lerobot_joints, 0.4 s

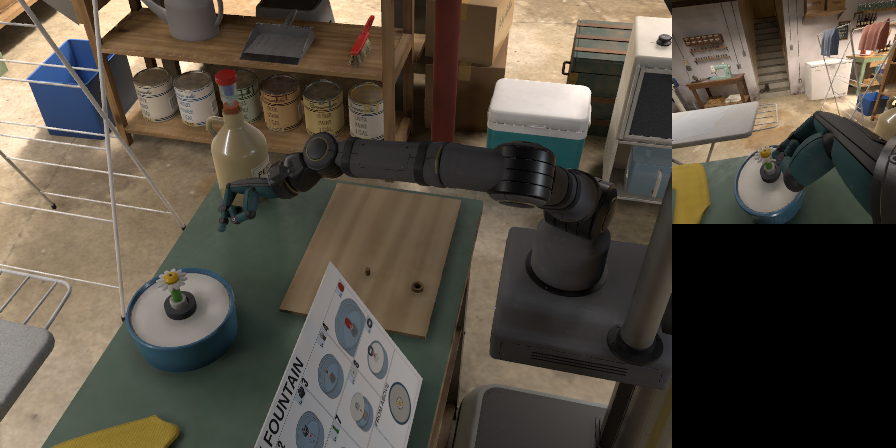R joints -68 45 -74 90 96 34 1, 635 222 255, 35 70 -63, 90 -45 0, 0, tips 18 37 68, 15 40 104, 5 37 62. Torso joints 521. Base. Camera 151 1020 1063, 25 -70 -67, -96 -28 -6
{"j1.pos": -67.8, "j2.pos": 45.4, "j3.pos": -74.2, "j4.pos": 90.0, "j5.pos": 96.3, "j6.pos": 34.0, "j7.pos": 1.2, "grip.pos": 0, "thumb_x.pos": 17.7, "thumb_y.pos": 37.3, "thumb_z.pos": 67.7, "index_x.pos": 14.7, "index_y.pos": 39.6, "index_z.pos": 104.4, "middle_x.pos": 4.7, "middle_y.pos": 36.6, "middle_z.pos": 62.1, "t1.pos": 521.1, "forward.pos": 0.0, "left.pos": 0.0, "turn_left.pos": 0.0}

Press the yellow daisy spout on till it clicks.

{"j1.pos": -67.7, "j2.pos": 45.5, "j3.pos": -74.1, "j4.pos": 90.0, "j5.pos": 96.2, "j6.pos": 34.1, "j7.pos": 1.3, "grip.pos": 17, "thumb_x.pos": 14.6, "thumb_y.pos": 15.3, "thumb_z.pos": 102.2, "index_x.pos": 12.6, "index_y.pos": 77.3, "index_z.pos": 106.7, "middle_x.pos": 4.7, "middle_y.pos": 36.6, "middle_z.pos": 62.0, "t1.pos": 521.1, "forward.pos": 0.0, "left.pos": 0.0, "turn_left.pos": 0.0}
